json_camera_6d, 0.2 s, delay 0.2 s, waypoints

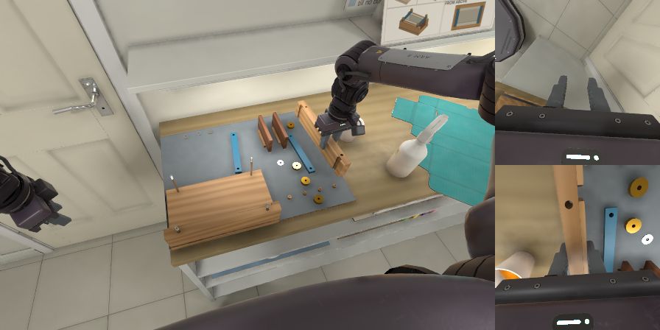R 256 -68 768, 0 59 81, -94 26 -20, 26. L -429 112 549, -5 44 90, -72 -64 28, 32. Base. Head -16 54. Camera 661, 0 -59 -81
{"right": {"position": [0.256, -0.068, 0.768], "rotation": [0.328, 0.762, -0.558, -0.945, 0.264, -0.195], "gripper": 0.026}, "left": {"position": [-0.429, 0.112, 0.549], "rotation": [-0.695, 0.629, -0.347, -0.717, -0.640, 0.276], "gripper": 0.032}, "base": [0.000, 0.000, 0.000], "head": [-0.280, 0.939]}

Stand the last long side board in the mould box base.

{"right": {"position": [0.255, -0.078, 0.754], "rotation": [0.335, 0.766, -0.548, -0.942, 0.269, -0.199], "gripper": 0.000}, "left": {"position": [-0.430, 0.112, 0.549], "rotation": [-0.695, 0.630, -0.346, -0.717, -0.639, 0.277], "gripper": 0.032}, "base": [0.000, 0.001, 0.000], "head": [-0.280, 0.939]}
